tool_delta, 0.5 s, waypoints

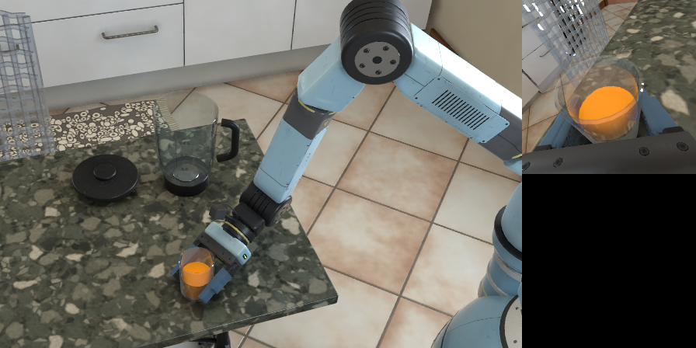R -66 1198 966, -63 42 -65, -72 0 70, 70. Camera 1971, 4 68 73, 100 -6 0

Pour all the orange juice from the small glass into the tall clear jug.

R500500500500500500490
